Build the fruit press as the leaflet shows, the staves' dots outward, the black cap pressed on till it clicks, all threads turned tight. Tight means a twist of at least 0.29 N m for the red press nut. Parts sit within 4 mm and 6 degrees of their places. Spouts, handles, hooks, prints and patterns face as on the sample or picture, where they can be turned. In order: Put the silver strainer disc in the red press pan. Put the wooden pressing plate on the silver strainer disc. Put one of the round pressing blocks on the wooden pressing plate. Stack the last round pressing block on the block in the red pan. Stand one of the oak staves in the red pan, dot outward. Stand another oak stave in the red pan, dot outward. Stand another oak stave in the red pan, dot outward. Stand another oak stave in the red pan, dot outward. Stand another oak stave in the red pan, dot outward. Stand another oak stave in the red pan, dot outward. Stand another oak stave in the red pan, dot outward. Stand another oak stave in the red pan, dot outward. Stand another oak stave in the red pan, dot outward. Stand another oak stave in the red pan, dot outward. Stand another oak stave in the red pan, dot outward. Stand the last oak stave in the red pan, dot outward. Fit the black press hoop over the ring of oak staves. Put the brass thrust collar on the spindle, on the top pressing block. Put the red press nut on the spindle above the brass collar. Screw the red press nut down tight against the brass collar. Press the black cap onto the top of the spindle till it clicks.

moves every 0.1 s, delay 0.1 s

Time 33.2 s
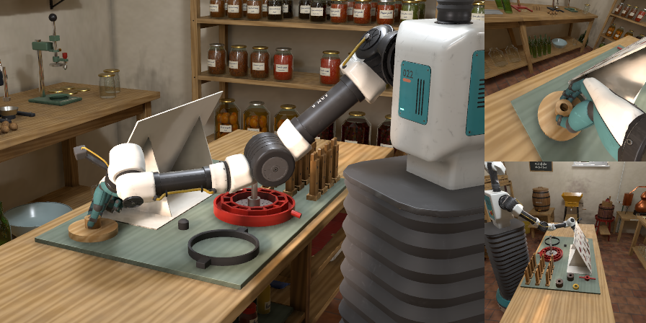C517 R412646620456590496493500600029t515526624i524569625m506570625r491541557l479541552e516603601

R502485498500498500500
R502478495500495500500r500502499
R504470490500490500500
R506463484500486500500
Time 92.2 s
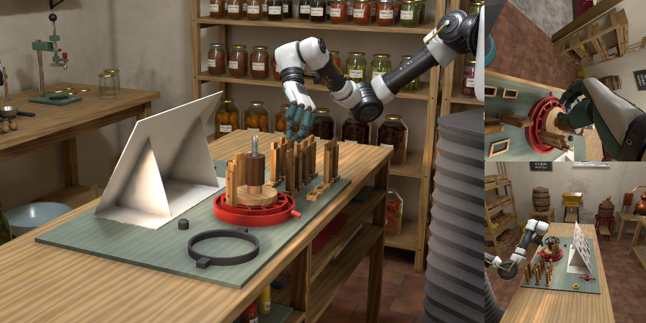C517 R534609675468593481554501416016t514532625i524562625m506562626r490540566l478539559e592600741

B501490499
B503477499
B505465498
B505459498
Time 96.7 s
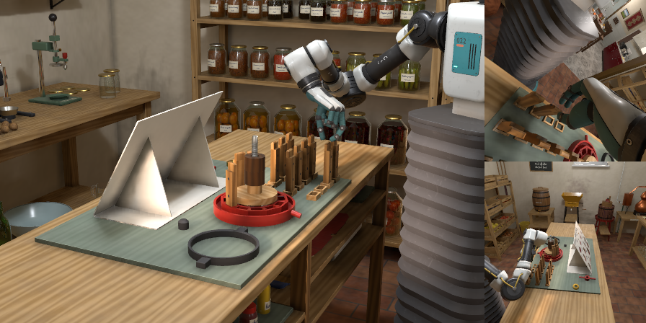C517 R561618707492598485590500456016t514532625i524562625m506562626r490540566l479539559e586598779

R501514499
R500509499t500506500i500495500m500494500
R500504499500500500500t500499500i500495500m500501500
Rt500503499i499498499m500499499
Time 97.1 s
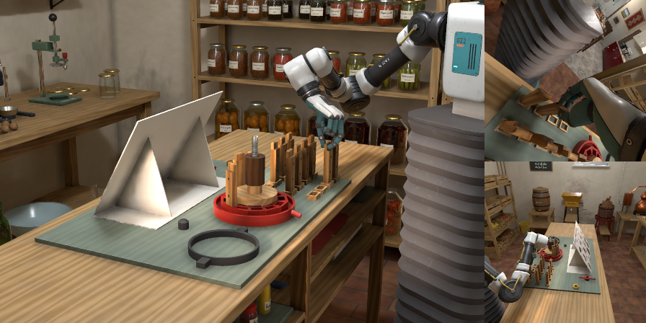C517 R561624707492598484590500456007t515536625i524557625m506557626r490540566l479539559e589602778

Rt501510497i499499499m500497498r500500497l501501498
Rt501511496
Rt501510497i500497499m500496499r500500497l501500497
R500499499t501508497r500500497l500500498
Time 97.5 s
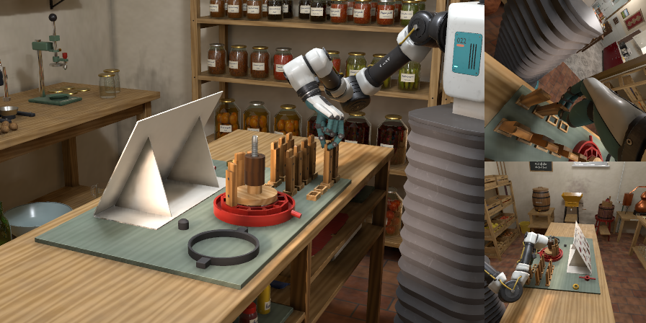C517 R561624707492598484590500456006t515537624i523557625m506557625r490540563l479540558e589602778

R501496499r500500497l500500498
R501491499r500500497l500500498
R500484499
R499476497500503500500r500501497l500501498
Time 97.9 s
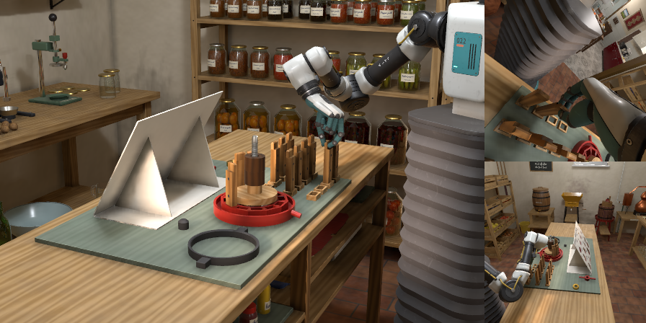C517 R561622707492598485590500456006t515537624i524557625m507557625r491540560l479540555e588601779

R498467495500507500500
R495459491500512500500t501508498m499496498l500501498
R491453487500518500500i499496499r499501498l500501498
R486451484500522500500
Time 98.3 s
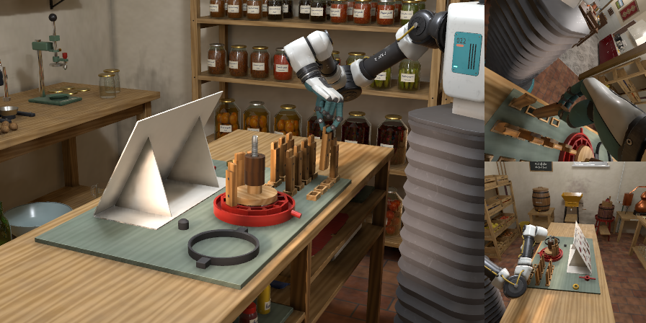C517 R559609705490599486584500445006t515537624i524557625m506557625r491541558l479541552e583593781

R481450482499525499500
R474455482499526499500r500502499
R466461483499527500500
R459471484500529500500
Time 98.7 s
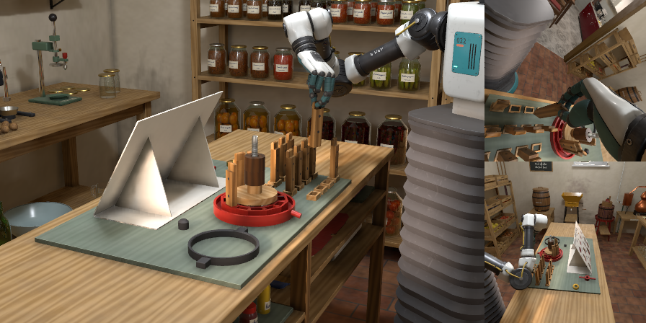C517 R550590699487599489561499420005t515537624i524557626m506557625r490542556l478541551e575588776

R453480486500530500500
R449490486500532500500
R447497487500532501500
R448502487500532501500
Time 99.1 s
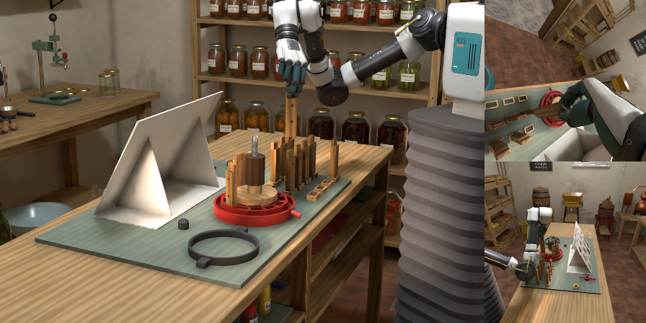C517 R531583693485599494523498403005t515537624i524557626m506557625r490543556l478541551e569592759

R450504486500532501500
R451506485500533501500
R453508484500532502500
R455510483500532502500
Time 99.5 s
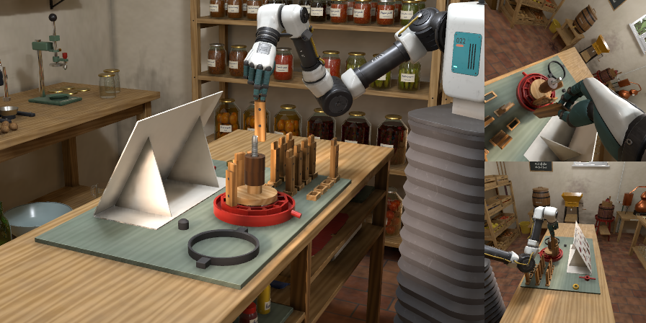C517 R510585688484599501479497402005t515537624i524557626m506557625r490543556l478541551e568595739

R456511481501533502500
R459513478501533502500
R463515475501532502500
R469519471501532502500
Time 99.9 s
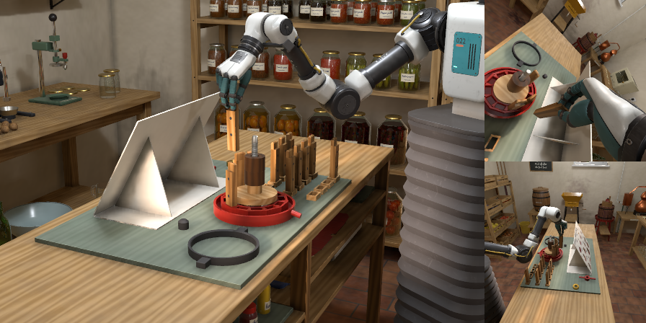C517 R492590680486599507439497421005t515537624i524557626m506557625r490543556l478541551e570593718

R476521466501532502500
R484525462501532502500
R492528459501533501500
R498530459501531502500
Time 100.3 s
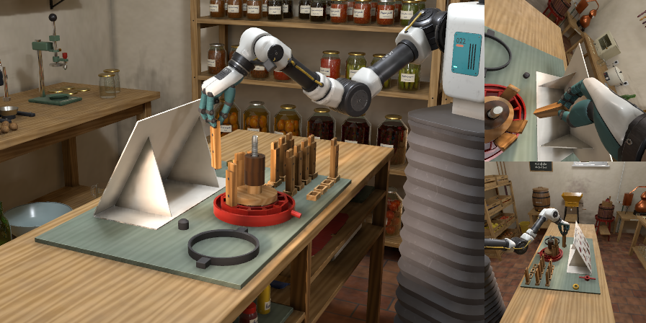C517 R483599667490599513411497455005t515537624i524557626m506557625r490543556l478541551e574588701

R502527463501527502500
R504522471501520502500
R503515481500514501500
R502509490500508501500
